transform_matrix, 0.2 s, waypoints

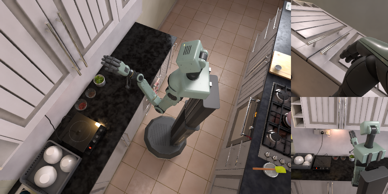R 566 -128 649, 98 -11 15, -12 26 96, 115, tips 19 -13 147, 27 125 149, 5 126 150, -17 126 146. Camera 224 496 1577, 5 -42 -91, -99 -12 0
matrix: 0.141 -0.123 0.982 0.566 0.961 0.256 -0.106 -0.128 -0.239 0.959 0.154 0.649; gripper: 0.115; thumb: 0.019 -0.013 0.147; index: 0.027 0.125 0.149; middle: 0.005 0.126 0.150; ring: -0.017 0.126 0.146

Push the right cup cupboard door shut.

matrix: 0.138 -0.125 0.983 0.549 0.961 0.257 -0.102 -0.121 -0.239 0.958 0.155 0.639; thumb: 0.019 -0.013 0.148; middle: 0.005 0.125 0.150
